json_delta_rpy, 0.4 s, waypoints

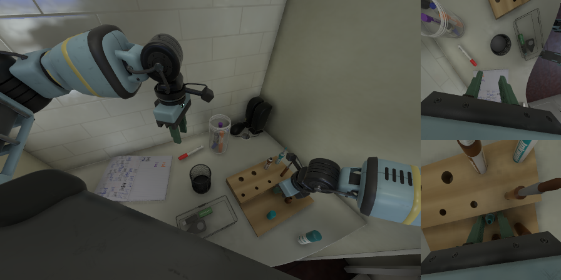R 491 -162 24, 18 18 -97, 68 -73 -1, 30. L 436 208 265, -1 0 -100, -100 -8 1, 36. Base. Head 19 48. Camera 184 26 569, 63 22 -74, 32 -95 0

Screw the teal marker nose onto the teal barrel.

{"right": {"position": {"x": -0.2, "y": 0.8, "z": -1.5}, "grip": 0.00}, "left": {"position": {"x": 0.3, "y": -0.5, "z": -0.1}}, "base": {"forward": -0.6, "left": 0.4, "turn_left": 0.0}, "head": {"pan": -0.1, "tilt": -0.1}}
